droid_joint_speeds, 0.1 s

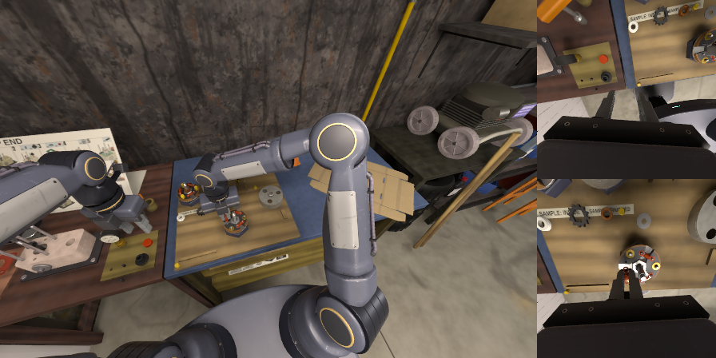R joints -19 43 25 95 -36 64 59, 412 32 106, 0 0 -100, 5 -100 0, 8. L joints -15 3 -10 107 -20 72 -4, 373 256 204, 0 0 -100, -26 -97 0, 40. Torso joints 504. Base. Camera 49 -20 666, 65 -18 -74, -27 -96 0

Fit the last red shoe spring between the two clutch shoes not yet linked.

[0.02, 0.15, -0.10, 0.08, -0.11, -0.23, 0.05, 1.00, 0.00, 0.00, 0.00, -0.01, 0.00, 0.00, 0.00, 0.64, -0.001, 0.000, 0.000, 0.00]
